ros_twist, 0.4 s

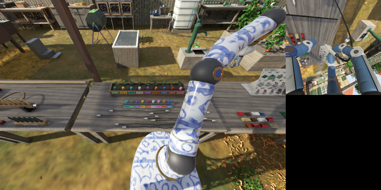R 560 -411 512, 42 -35 -84, 83 -23 51, 35, tips 0 -52 146, 13 -1 144, -11 -1 143. Base. Head 0 51. Camera 16 150 826, 63 0 -78, 0 -100 0

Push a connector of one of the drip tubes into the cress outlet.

twist: {linear: {x: -0.061, y: 0.007, z: -0.009}, angular: {x: 0.23, y: -0.26, z: 0.06}}
gripper: {position: 0.020}
thumb: {thumb_x: 0.000, thumb_y: 0.000, thumb_z: 0.000}
index: {index_x: 0.000, index_y: 0.000, index_z: 0.000}
middle: {middle_x: 0.000, middle_y: 0.000, middle_z: 0.000}
cmd_vel: {linear: {x: 0.000, y: 0.000}, angular: {z: 0.000}}
head: {pan: 0.00, tilt: 0.00}
